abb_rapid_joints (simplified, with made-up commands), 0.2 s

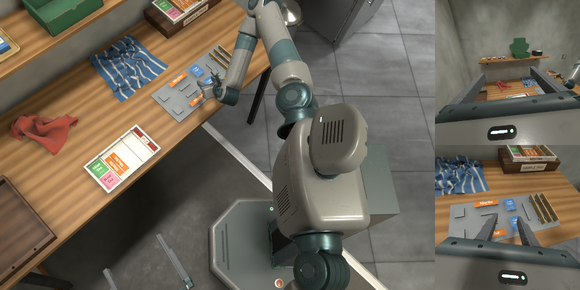R joints 59 84 -117 135 8 -93 -35, 315 -604 100, 28 -69 -67, -93 -38 0, 55. L joints 37 48 4 133 -85 60 7, 525 196 589, 51 -86 -7, -85 -52 11, 128. Torso joints 880. Base. Camera 409 314 1496, -9 -40 -91, -100 4 8
T_ROB_R: MoveAbsJ [58.7,84.4,-117.1,134.9,8.3,-93.3,-35.1], v10, fine, tool0;
T_ROB_R: g_MoveTo 55.2;
T_ROB_L: MoveAbsJ [37.0,48.0,3.8,133.3,-85.3,60.3,6.7], v10, fine, tool0;
T_ROB_L: g_MoveTo 128.0;
Set_torso [880.1];
Set_base [0.0,0.0,0.0];

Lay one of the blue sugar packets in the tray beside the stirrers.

T_ROB_R: MoveAbsJ [53.1,89.8,-122.2,133.7,-10.6,-84.1,-37.4], v150, fine, tool0;
T_ROB_L: MoveAbsJ [37.0,48.0,3.7,133.2,-85.3,60.3,6.7], v10, fine, tool0;
